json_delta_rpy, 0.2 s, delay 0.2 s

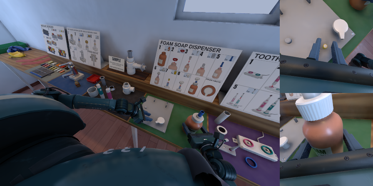R 459 -111 56, 85 46 -27, 48 -88 1, 75. L 408 123 41, 44 -58 -69, -79 -61 1, 28. Base. Camera 103 37 548, 64 32 -69, 45 -89 0

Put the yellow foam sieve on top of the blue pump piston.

{"right": {"grip": 0.60}, "left": {"position": {"x": 0.4, "y": 0.1, "z": -0.5}}}
